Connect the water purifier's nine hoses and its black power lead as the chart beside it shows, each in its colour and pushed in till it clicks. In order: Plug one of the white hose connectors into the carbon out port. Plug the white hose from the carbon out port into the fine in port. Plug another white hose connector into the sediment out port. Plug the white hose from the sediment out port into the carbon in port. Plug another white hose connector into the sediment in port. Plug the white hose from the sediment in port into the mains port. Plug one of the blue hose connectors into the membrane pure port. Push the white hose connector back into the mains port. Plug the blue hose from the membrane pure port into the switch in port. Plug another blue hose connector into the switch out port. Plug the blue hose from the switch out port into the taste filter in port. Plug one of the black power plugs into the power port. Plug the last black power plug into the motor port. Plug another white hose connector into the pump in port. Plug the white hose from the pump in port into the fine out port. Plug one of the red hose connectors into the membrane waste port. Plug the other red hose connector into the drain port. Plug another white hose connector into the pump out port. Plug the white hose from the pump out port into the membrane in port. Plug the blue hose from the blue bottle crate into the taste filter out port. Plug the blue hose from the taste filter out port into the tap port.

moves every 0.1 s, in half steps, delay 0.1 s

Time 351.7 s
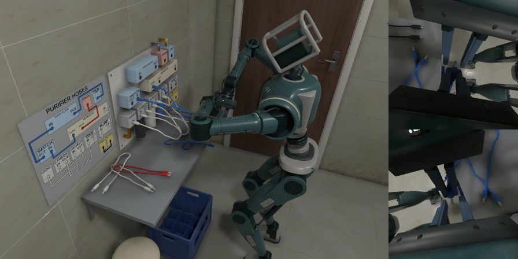C534 R539708584473586457416500554028e589634668 L539710579529585544583500445013e511652482

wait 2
R505494507502502499500
R510482519504506498500e521482508
R517470534504508498500e539476516
R522464545503510497500e553478523
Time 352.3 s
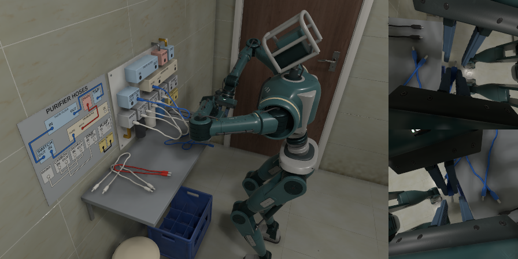C534 R541705586473587460417500556028e593631670 L539710579529585544583500445013e511652482

R521462550507514495500
R516466552510522493500
R506478550511528491500
R498490542512532488500
